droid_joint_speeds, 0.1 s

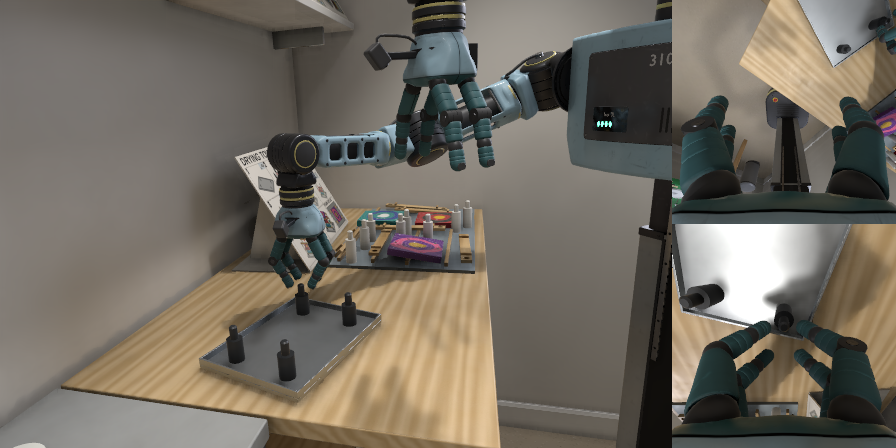R joints 65 20 -53 50 55 -94 57, 614 -221 69, 0 0 -100, 81 -58 0, 25, tips 18 -21 131, 19 21 131, -19 19 131, -19 -20 131. L joints 107 17 -87 77 -76 101 -28, 498 41 303, 0 0 -100, 0 -100 0, 112, tips 19 66 131, 19 -66 131, -19 -66 131, -19 66 131. Torso joints 712. Base. Camera 803 528 372, -31 -91 -26, -94 34 -6

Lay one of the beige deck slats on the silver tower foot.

[-0.12, 0.57, 0.10, 0.90, 0.25, -0.37, 0.31, 0.82, 0.000, 0.041, 0.000, 0.000, -0.052, -0.004, 0.000, -0.045, -0.001, 0.000, 0.045, -0.005, 0.01, -0.01, 0.01, -0.01, 0.01, 0.01, 0.00, 0.00, 0.000, 0.000, 0.000, 0.000, 0.000, 0.000, 0.000, 0.000, 0.000, 0.000, 0.000, 0.000, -0.006, 0.000, 0.000, 0.00]
